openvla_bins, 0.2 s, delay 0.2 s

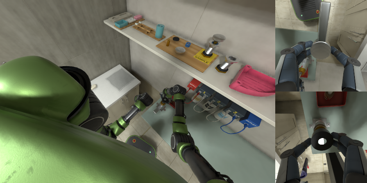R 263 78 890, 4 56 83, 70 57 -42, 47, tips 0 -31 144, 12 33 146, -12 33 146. L 18 138 840, 4 57 82, -68 -59 44, 41, tips 0 30 145, 12 -29 146, -12 -27 146. Base. Camera 976, 0 -53 -85

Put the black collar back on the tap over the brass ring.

127 138 143 128 128 128 66 128 128 128 128 128 128 128 128 128 128 128 128 128 128 128 53 128 128 128 128 128 128 128 128 128 128 128 128
